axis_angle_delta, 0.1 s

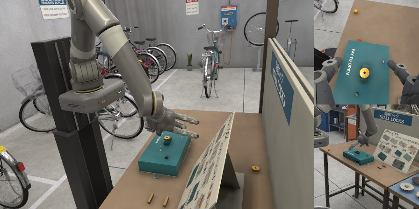R 461 19 116, -15 67 -73, 97 24 2, 112, tips 0 -72 176, 30 124 157, 0 63 178, -30 124 157. Base. Camera 874 -759 599, -47 80 -38, 88 47 -10

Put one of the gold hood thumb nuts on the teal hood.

position: 0.0 -0.2 0.2; rotation: -0.90 -0.22 0.37 6.8; gripper: 9.5; thumb: 0.0 0.7 0.0; index: 0.0 0.0 0.0; middle: 0.0 -1.2 0.0; ring: 0.0 0.0 0.0
base: 0.0 0.0 0.0
